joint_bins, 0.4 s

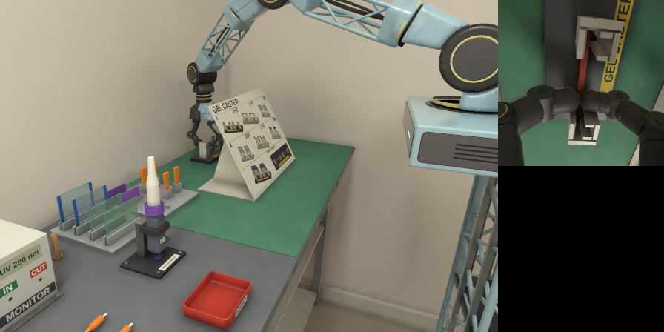R joints 10 66 -19 68 20 52 149, 834 -295 44, -5 -1 -100, -100 0 5, 0, tips 0 -14 158, 30 110 168, 0 10 160, -30 109 168. Torso joints 647. Base. Camera 245 932 468, 30 -89 -34, -94 -33 3

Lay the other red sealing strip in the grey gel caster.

132 129 135 135 127 111 127 0 128 128 128 128 128 128 128 128 128 128 128 128 128 128 128 128
